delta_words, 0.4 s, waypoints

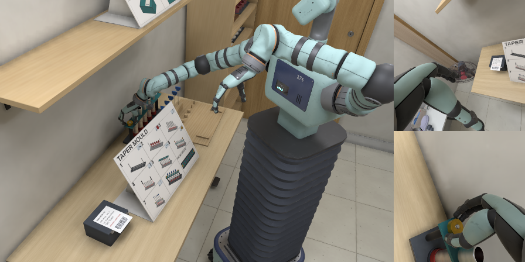R -266 942 1261, 0 100 0, -98 0 -18, 32, tips 12 17 104, 20 61 105, 5 62 105. L 117 516 800, 0 100 0, 86 0 51, 81, tips 13 10 103, 18 -89 104, 3 -90 105. Base. Camera 1067, 3 61 79, 100 -5 0

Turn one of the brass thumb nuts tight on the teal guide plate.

R away 2 ccw 20 close 8t500504500i500496500m500495500 L away 1 B500500500
